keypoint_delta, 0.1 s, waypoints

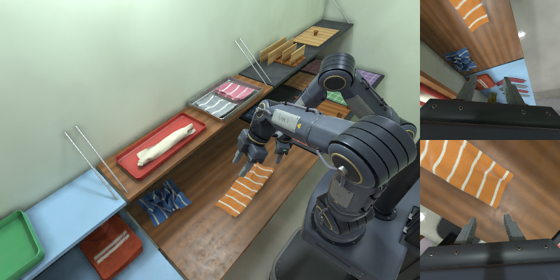R 244 877 776, -14 99 2, 10 0 99, 53. L 40 616 510, -43 90 -9, 26 2 -97, 50. Base. Camera 1013, -7 69 73, 100 10 0

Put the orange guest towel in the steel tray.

R500500501501500498499501498 L498548529516502495530514498 B500500500
